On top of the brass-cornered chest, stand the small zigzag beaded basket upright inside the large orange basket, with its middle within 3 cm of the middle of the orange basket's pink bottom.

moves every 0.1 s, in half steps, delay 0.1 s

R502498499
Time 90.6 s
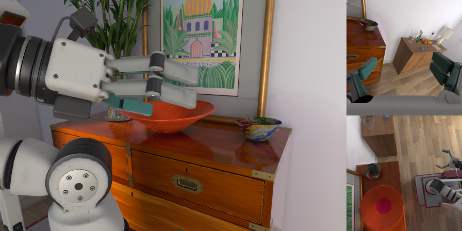C514 R498514329587532537548465419120e364520329

R511490514502500503500
R527478535509500508500
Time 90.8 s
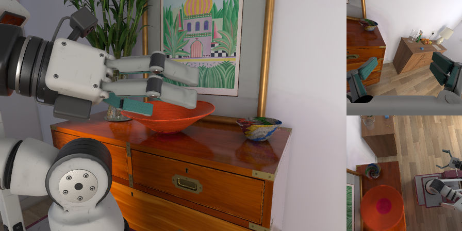C514 R498514330587532538548465419120e364519329

R545470556513498513500
R558466572515498516500
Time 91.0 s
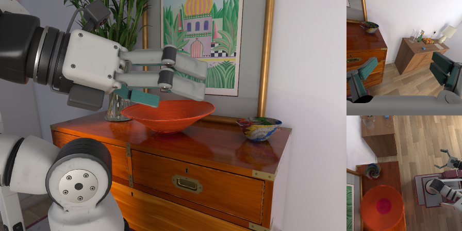C514 R502511335586534539549470418120e366515329

R564472580516498518500e556412495
R564478584516500518500e562416495
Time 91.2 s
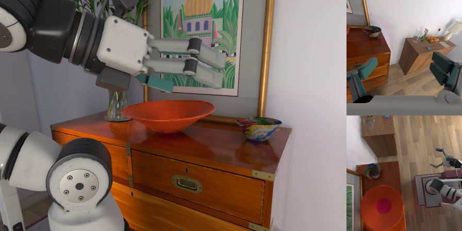C514 R509508343583538541551478417120e372505329

R566484586515500516500
R567492585515500516500
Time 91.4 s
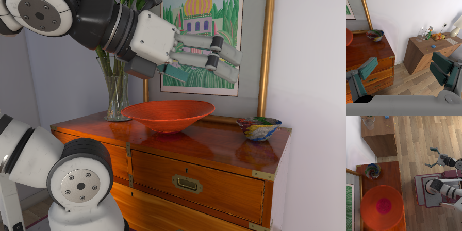C514 R516506352580542543552487416120e379495329

R568498586516500518500
R568502586515500519500
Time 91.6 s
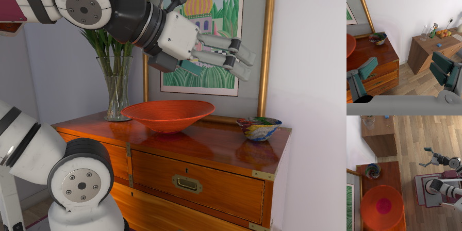C514 R523506361577545545553495415120e387486330

R567508585513502517500e590432509
R566512583513502517482
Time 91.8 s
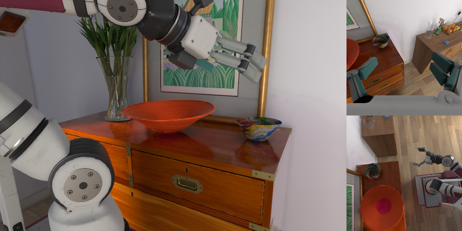C514 R531506371573549547553503415120e396477332

R566516586513502517500
R564520584512502519464
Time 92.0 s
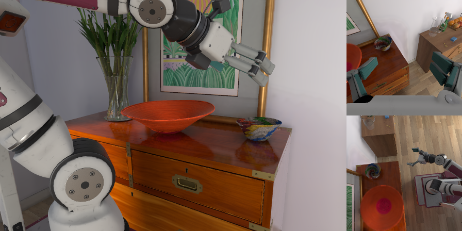C514 R538508380570552549551511415115e406470334

R563524583512504519500
R563528583512504519482
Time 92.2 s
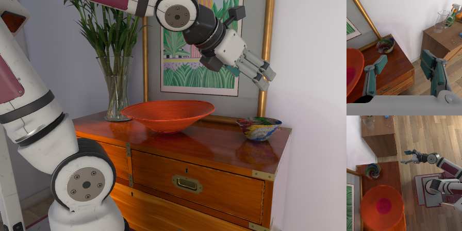C514 R545511389567555550549518415083e417464337

R562532581512504519500
R562534581510504520475
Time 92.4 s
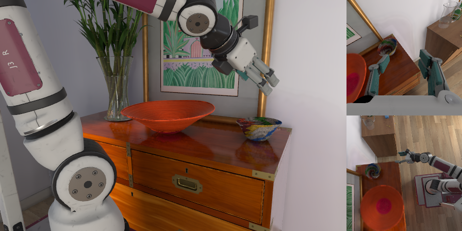C514 R552515398563558551546525415065e428459342

R561538579509504518500
R558544576509506518500
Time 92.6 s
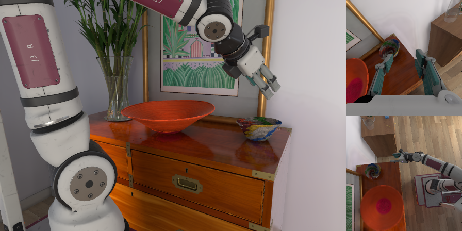C514 R559519407559561552543531415047e440456348

R554548574509506518500
R554554574507506520500
